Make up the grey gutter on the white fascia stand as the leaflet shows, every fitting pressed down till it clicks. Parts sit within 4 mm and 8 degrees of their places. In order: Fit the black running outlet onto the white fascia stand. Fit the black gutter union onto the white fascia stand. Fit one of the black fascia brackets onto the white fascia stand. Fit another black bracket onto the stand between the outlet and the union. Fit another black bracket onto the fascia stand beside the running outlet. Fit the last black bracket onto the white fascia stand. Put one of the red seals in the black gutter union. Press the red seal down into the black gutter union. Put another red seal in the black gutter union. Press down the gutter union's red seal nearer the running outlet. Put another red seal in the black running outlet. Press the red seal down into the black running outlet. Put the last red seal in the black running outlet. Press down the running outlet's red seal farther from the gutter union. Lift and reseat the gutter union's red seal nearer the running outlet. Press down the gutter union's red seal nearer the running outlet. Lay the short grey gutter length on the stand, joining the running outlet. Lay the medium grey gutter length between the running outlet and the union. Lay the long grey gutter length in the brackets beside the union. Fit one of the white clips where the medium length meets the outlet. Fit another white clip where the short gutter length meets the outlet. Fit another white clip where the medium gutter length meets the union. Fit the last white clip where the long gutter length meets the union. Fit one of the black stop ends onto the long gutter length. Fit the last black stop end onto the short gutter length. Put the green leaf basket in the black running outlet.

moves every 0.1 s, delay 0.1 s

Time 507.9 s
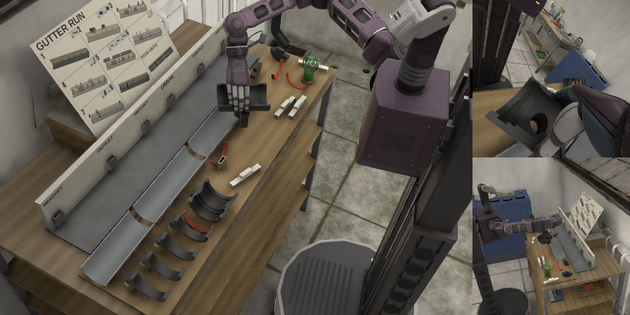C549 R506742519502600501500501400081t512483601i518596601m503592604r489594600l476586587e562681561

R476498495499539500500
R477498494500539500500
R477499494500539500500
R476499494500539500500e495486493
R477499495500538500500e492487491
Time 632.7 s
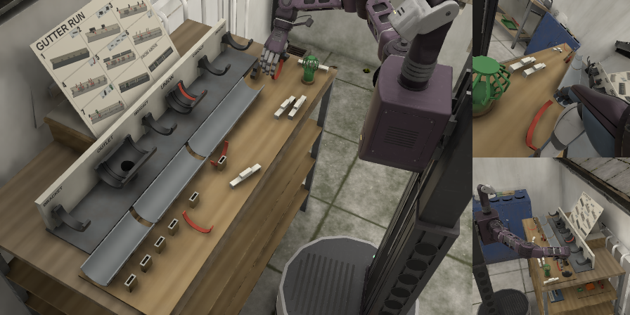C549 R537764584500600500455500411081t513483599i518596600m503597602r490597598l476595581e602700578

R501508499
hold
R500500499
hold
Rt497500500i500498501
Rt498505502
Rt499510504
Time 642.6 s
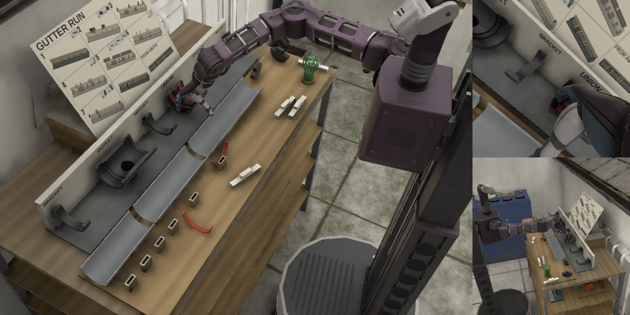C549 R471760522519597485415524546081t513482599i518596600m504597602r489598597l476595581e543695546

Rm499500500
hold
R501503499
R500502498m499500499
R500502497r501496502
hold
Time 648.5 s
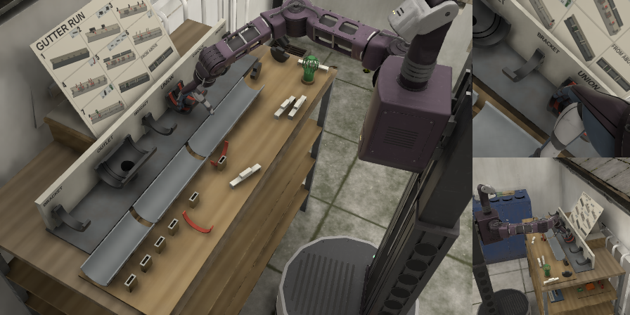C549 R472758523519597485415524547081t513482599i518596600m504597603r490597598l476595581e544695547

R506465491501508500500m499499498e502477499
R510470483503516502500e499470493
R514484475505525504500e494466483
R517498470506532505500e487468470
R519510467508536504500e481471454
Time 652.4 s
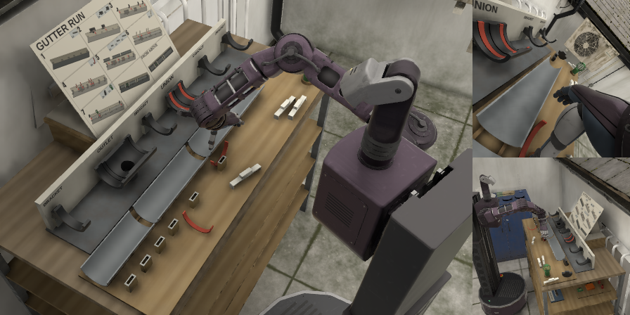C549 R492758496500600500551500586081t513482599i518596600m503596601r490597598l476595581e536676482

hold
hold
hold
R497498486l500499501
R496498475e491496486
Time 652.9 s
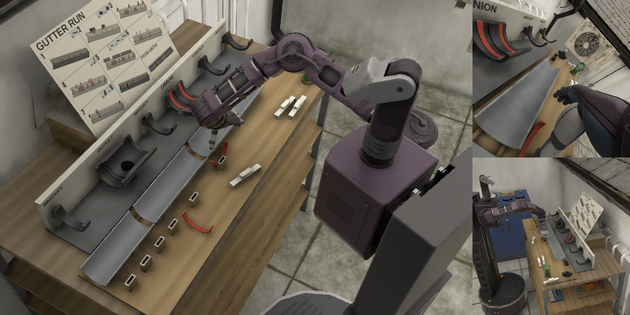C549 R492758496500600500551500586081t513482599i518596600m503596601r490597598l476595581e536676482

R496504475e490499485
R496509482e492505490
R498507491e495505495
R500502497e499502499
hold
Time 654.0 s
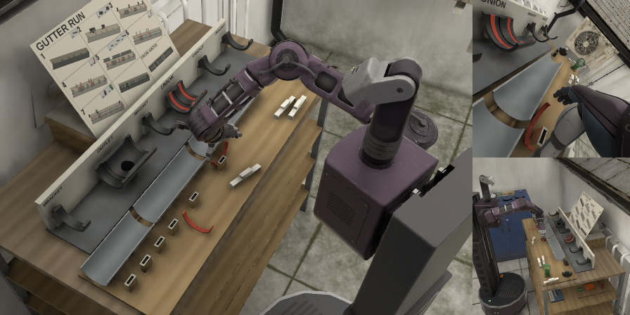C549 R491761486500600500551500586081t513482599i518596600m503596601r490597598l476594581e532678477

R500514499500500501500
R500508498
hold
hold
hold
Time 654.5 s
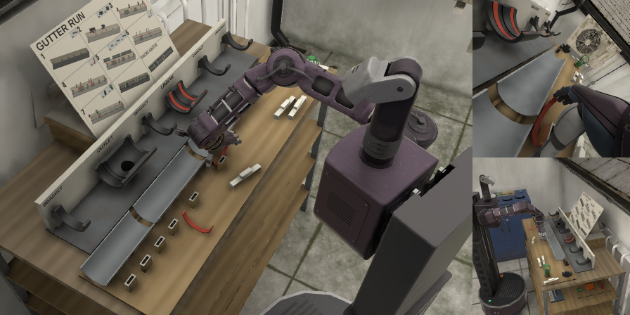C549 R490767486499600500551500586081t513482599i518596600m503596601r490597598l476594581e531683478

hold
R501500500
hold
R501499500
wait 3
Rt499503501i500498501
Rt499509503
Rt500507503i500498501
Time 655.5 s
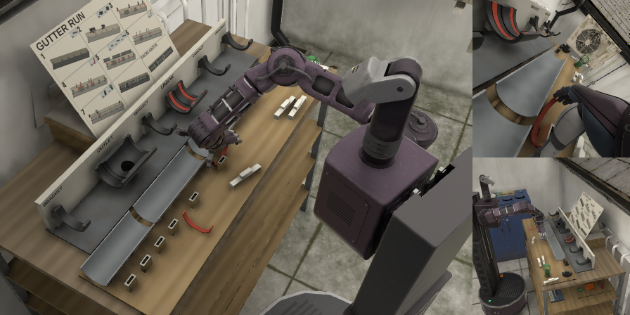C549 R491767487499600500551500586081t513483600i518596600m503596601r490597598l476594581e531683478

Rt500506502i500498501
Rt501503501i500498501
Rt500502501i500498501
Rt501503501i500498501
Rt500503501
Ri500498501
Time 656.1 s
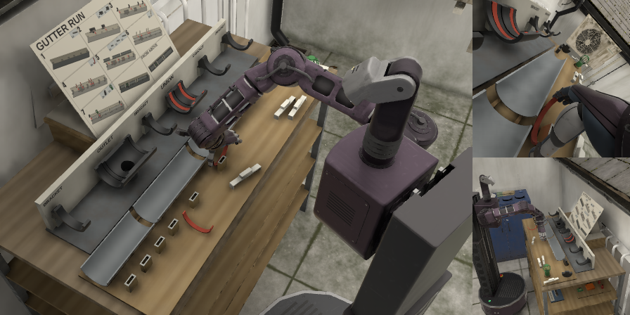C549 R491767487499600500551500586081t513491603i518593602m503596601r490597598l476594581e531683478

Rt499502501
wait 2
R500487499t499500500
R501472500500498500500t499498499e505478500
R505459505500493500500e513465504
R509453510500487500500e523460511
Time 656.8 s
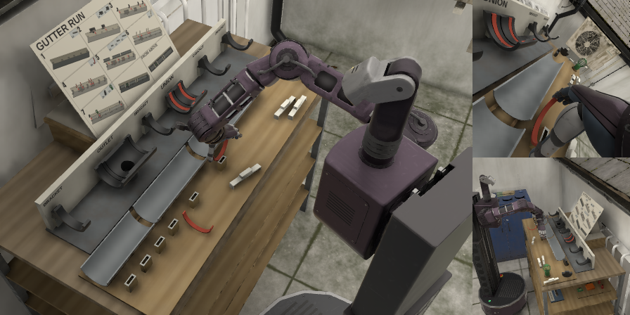C549 R491759487499600500549500587081t511490603i518592602m503596601r490597598l476594581e532678478

R515460518500478499500e532466522
R519473525500470499500e538470525
R521488529500466500500i500499501e543480529
R522497528500464500500i500498501e548495536
R521504526500466500500e549506537
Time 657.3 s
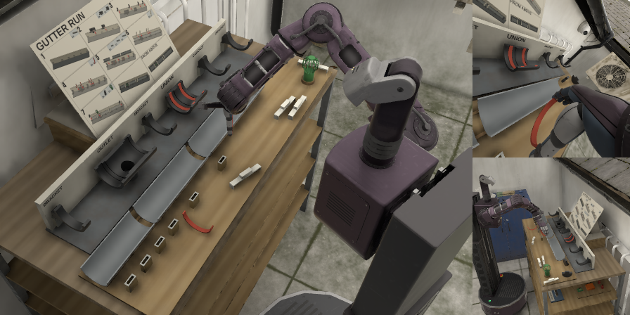C549 R501745501500600500495500600081t511489602i518592603m503596601r490597598l476594581e555662493

R518508523500470500500e545513532
R514509518500477500500e537517526
R509507512501485500500e528517519
R504504505501493500500e515511510
hold
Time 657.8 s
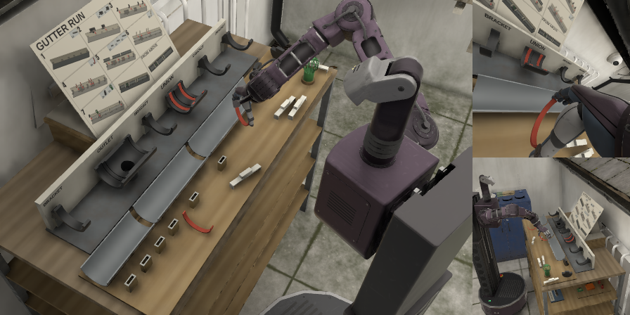C549 R508748510500600500459500591081t511488602i518591603m503596601r490597598l476594581e573669505

R500500498500500500500
hold
R500499499
hold
B500500503
B500500513
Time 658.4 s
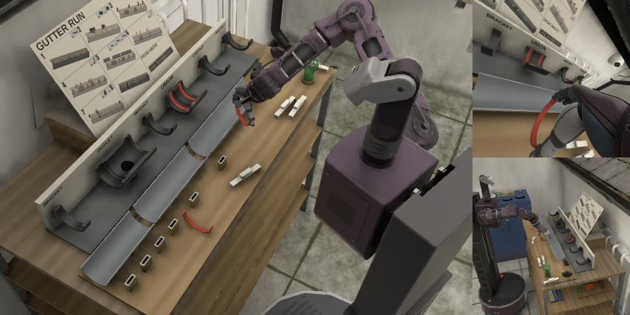C549 R508748510500600500459500591081t511488602i518591603m503596601r490597598l476594581e573669506

B500500527
B500500541
B500500552
B500500562
B500500568
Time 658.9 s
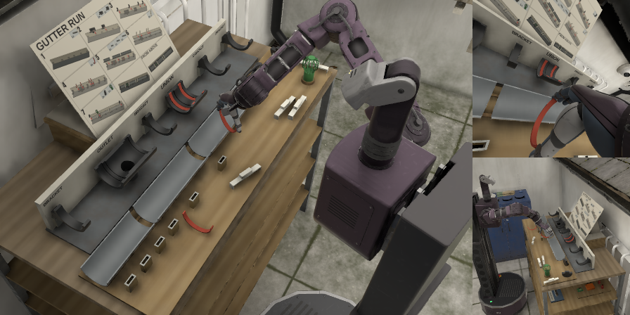C549 R495748501500600500448500586081t511488602i518591603m503596601r490597598l476594581e560669504

B500500572
B500500573
B500500572
B500500566
B501500558
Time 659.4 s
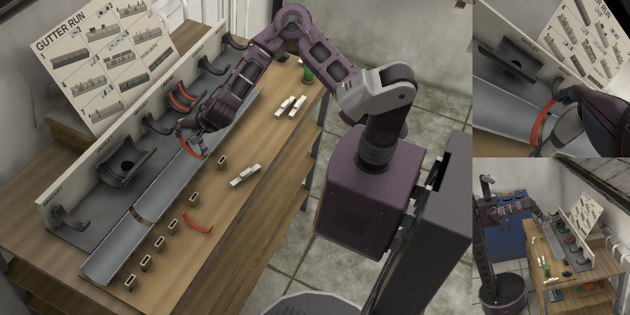C549 R470748475500600500427500569081t511488602i518591603m503596601r490597598l476594581e532669496

B501501548
B500501537
B499500523
B500500510
hold
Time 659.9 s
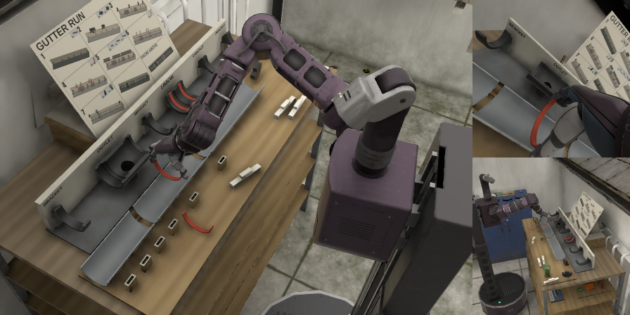C549 R458749456500600500417500556081t511488602i518591603m503596601r490597598l476594581e516669487

hold
hold
hold
hold
R495492506e505505508
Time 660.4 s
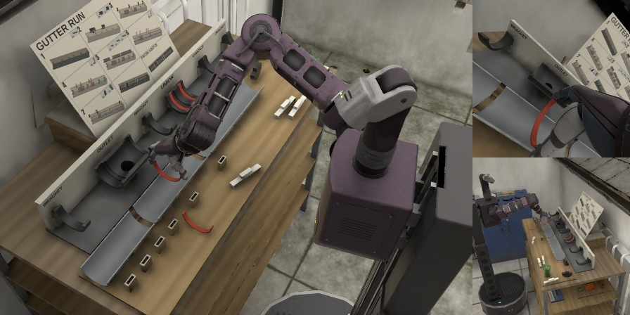C549 R458748456500600500417500555081t511488602i518591603m503596601r490597598l476594581e515669487

R487484515e509505513
R480482525e509503512
R474484531e507507511
R470488535e504512509
R469495536
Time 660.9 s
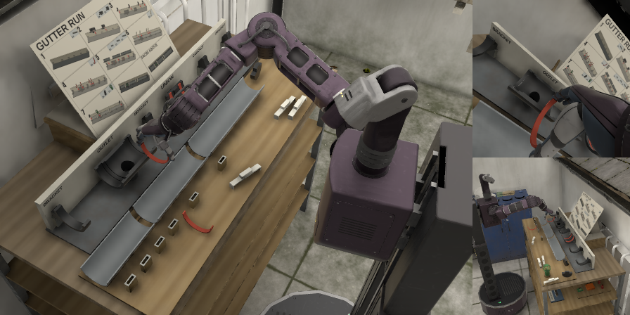C549 R446741470500600500417500555081t511488602i518591603m503596601r490597598l476594581e519673493

R471504534
R475513530
R484518519
R493519508
R498514501
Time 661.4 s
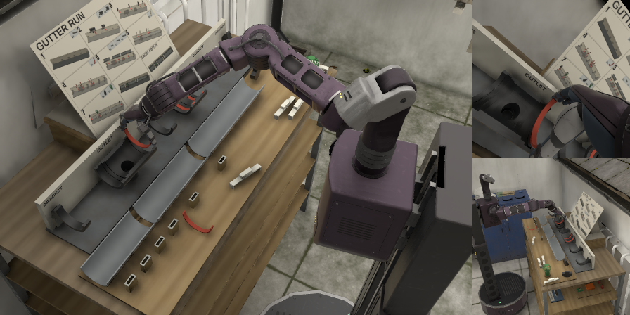C549 R435746483500600500417500555081t511488602i518591603m503596601r490597598l476594581e516680493

R500508499
R501505498
R501504498
R501502499
R501501499
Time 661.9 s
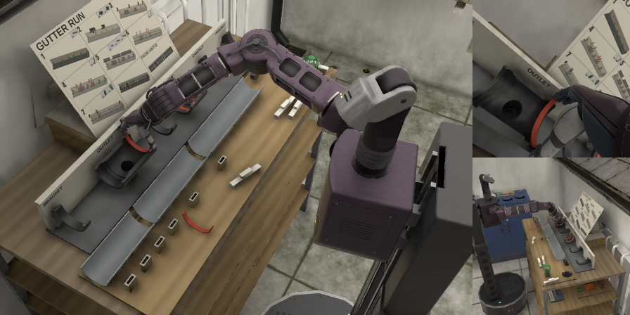C549 R435751484500600500417500555081t511488602i518591603m503596601r490597598l476594581e515683492

hold
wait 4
R500499498
hold
hold
hold
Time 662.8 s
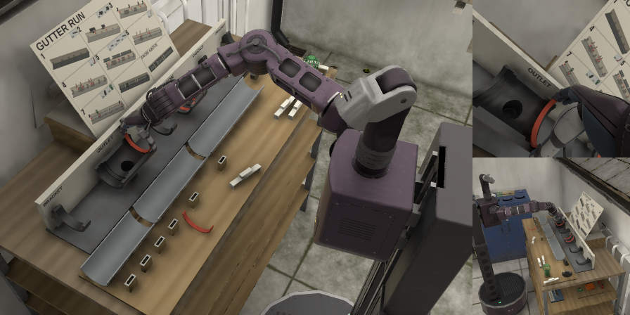C549 R435751483500600500417500555081t511488602i518591603m503596601r490597598l476594581e515683492

R500499499500500501500
R499499499500500502500e500496499
Re499498499
R500500499
R501503500
R500504499
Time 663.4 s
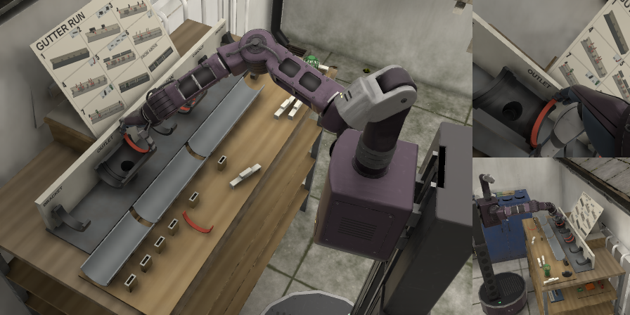C549 R435751483498600500417499555081t511488602i518591603m503596601r490597598l476594581e515683492

R500504499
R501503498
R501502498
R501502499
hold
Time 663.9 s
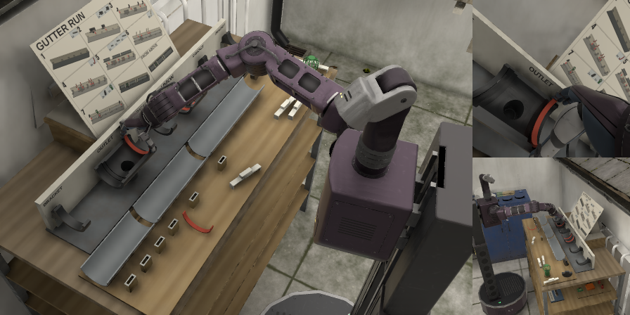C549 R434753483498600500417498555081t511488602i518591603m503596601r490597598l476594581e515684492

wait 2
Ri500499500
R501501499t500501500i499500500
Rt500498499i500502499m500502499r500502498l500502498
R500499499i500502499m500501500r500499500
R500498499t500498499m500499500r500499501
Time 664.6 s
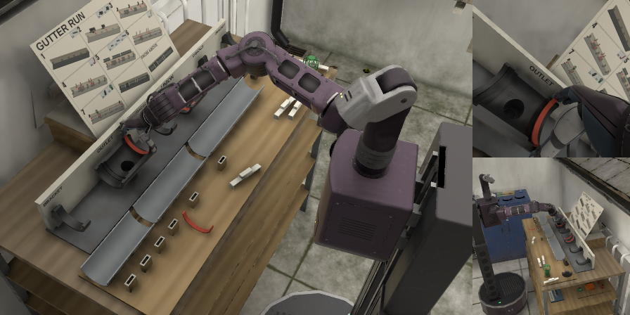C549 R435754484498600500417499555081t511487601i518593602m503598601r490598597l477594581e515684492

R500495498m500499500r500499501
R500486493498497497500t500498499i500502498m500499500l500503497
R500478488496494494500t501498499i500503498l499503498
R508482486494495492500t501497499
R517493486493498491500l499501499
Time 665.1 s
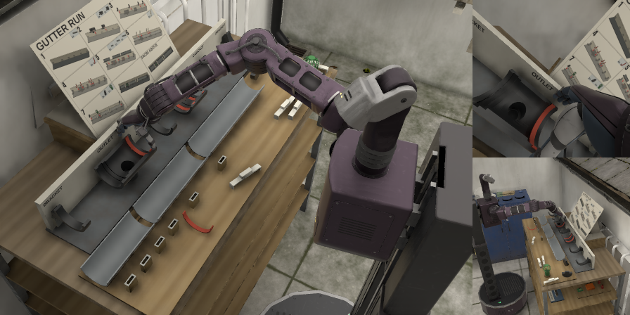C549 R435748481504600496414505551081t511485600i518595600m503596601r490597598l477595581e515682492

R523506487492499490500l500499501e506499506
R522515488492500491500e504503505
R515518491494500493500t501499500
R508517495496500496500
R503512498
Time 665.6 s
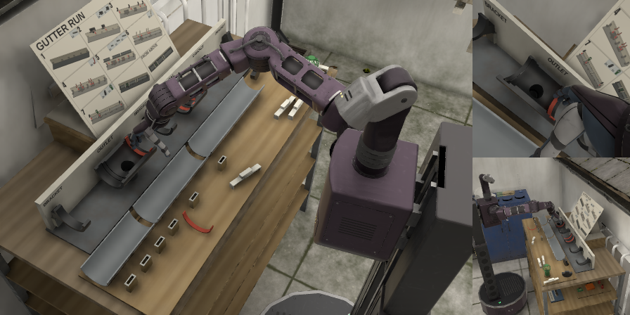C549 R445754475519597483416525548081t513482600i518596600m503596601r490597598l476595581e517683494

R501507499
R501503499
hold
hold
R500504499
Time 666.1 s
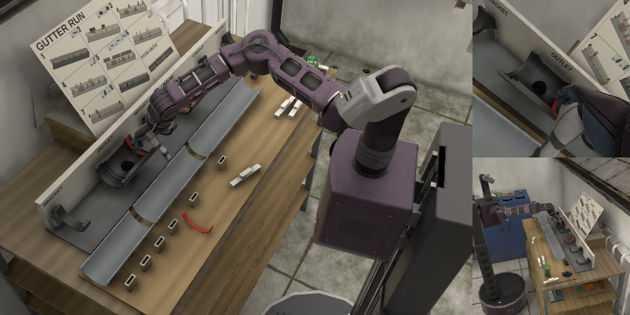C549 R445756475519597482416526548081t513482600i518596600m503596601r490597598l476595581e516685494

R501508500
R501510499
R502509499
hold
R502504499m500501501
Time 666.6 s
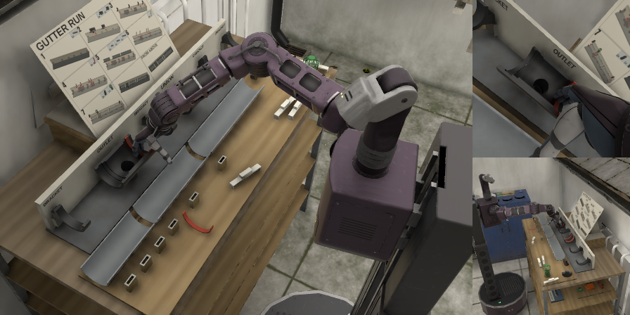C549 R445759475519597483416525548081t513482600i518596600m504596600r490597598l476595581e516687494

R501504499
hold
hold
R501506499498500499500
R502508500496501500500
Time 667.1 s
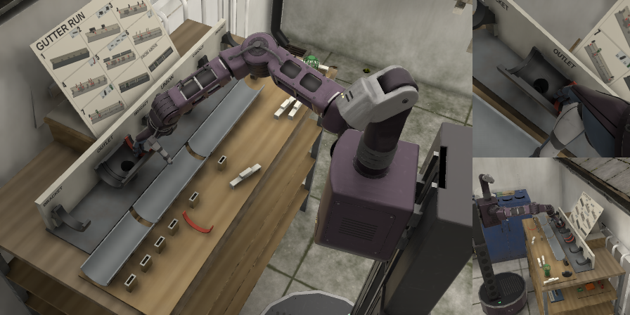C549 R445759475518597483415524548081t513482600i518596600m504596601r490597598l476595581e516687494

R503510501495501500500
R503511500495501500500m499501501
R503512499
R503514499497500498500m499500502
R502515499
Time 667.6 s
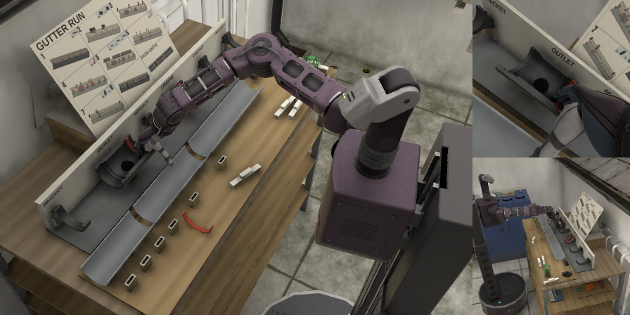C549 R445761475513597479415522548081t513482600i518596600m504598600r490597598l476595581e518688496

R502514499498500496500m499499503
hold
Ri499500501m498499503
R502511499
R501502499500499493500
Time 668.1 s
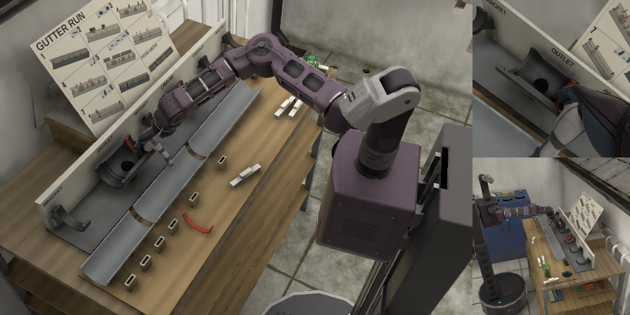C549 R445761475512597479415521548081t513482600i518596600m504597600r490597598l476595581e518689497

R499490499503499491500m498499503e491489490
R498477498503500493500
R501466494m500499500
R511464485501500501500m501500499
R520469475502501503500m501500498
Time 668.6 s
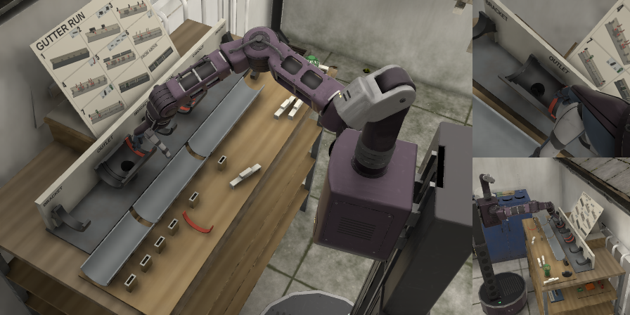C549 R447749473518597484416524548081t513482600i517596601m503596603r490597598l476595581e518680495

R526482464504502504500
R530494456505502504500e500481493
R532504453505501504500e494487489
R533510453505501505500e488494485
R532515455504502505500e483500481
